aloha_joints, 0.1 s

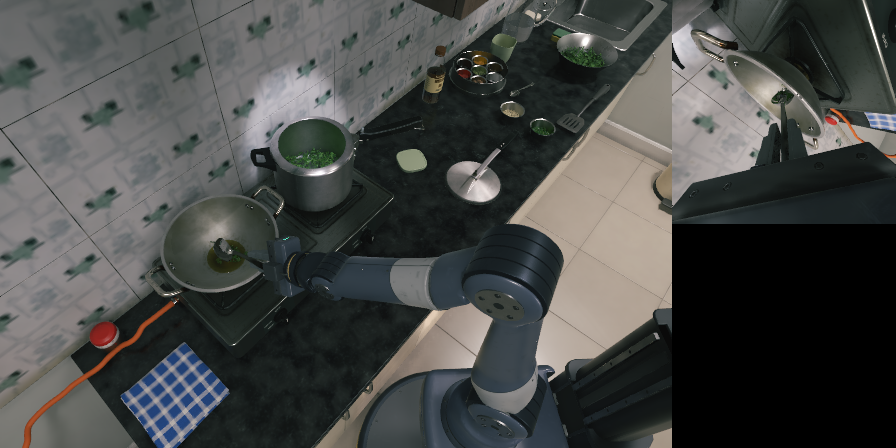R joints 33 21 107 1 -9 118, 518 -294 1063, 73 -48 -49, -9 65 -76, 13. Torso joints 499. Camera 369 193 1873, -2 -58 -82, -100 4 0
[0.570, 0.372, 1.868, 0.026, -0.162, 2.065, 0.12, 0.499]

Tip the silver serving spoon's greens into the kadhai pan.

[0.570, 0.371, 1.870, 0.025, -0.165, 2.066, 0.05, 0.499]
